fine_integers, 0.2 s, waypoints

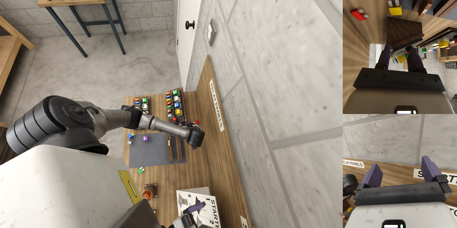R 196 -156 393, 92 -11 38, -19 -97 17, 94. L 384 191 122, 13 58 -80, -92 38 12, 42. Base. Head 56 69. Camera 191 46 906, 20 30 -93, 83 -56 0
19629,-15624,39304,16254,452,23897,9400,38426,19146,12224,-14096,22098,6043,4196,0,0,0,9819,11998

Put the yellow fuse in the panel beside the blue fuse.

19621,-15617,39290,16254,464,23907,9400,39071,17995,8309,-14876,20454,6158,4196,2,-4,-3,9801,11999
